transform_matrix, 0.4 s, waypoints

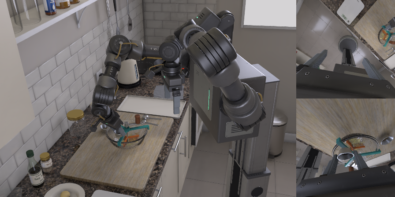R 480 -186 156, -36 -27 -89, 59 -81 0, 48. L 302 138 464, 0 0 -100, 0 -100 0, 110. Base. Camera 578 1158 1063, -16 -86 -48, -98 21 -5
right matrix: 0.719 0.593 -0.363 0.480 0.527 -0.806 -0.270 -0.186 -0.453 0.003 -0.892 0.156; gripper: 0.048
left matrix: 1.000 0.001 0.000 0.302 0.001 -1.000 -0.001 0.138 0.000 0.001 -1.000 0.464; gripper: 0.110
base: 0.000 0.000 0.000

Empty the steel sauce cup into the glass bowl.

right matrix: 0.630 0.726 -0.277 0.512 0.661 -0.688 -0.298 -0.251 -0.407 0.005 -0.913 0.151; gripper: 0.039
